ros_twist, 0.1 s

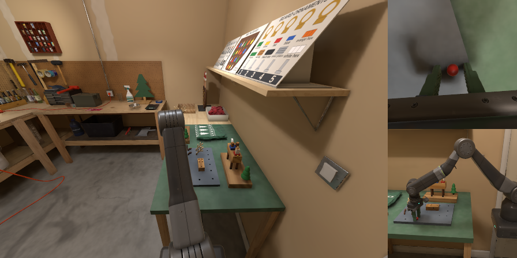R 690 88 34, 1 1 -100, 25 97 1, 37. Base. Camera -76 -1 693, 88 -2 -47, -2 -100 0

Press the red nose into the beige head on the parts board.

twist: {linear: {x: 0.000, y: 0.000, z: 0.000}, angular: {x: 0.00, y: 0.00, z: 0.00}}
gripper: {position: 0.000}
cmd_vel: {linear: {x: 0.000, y: 0.000}, angular: {z: 0.00}}
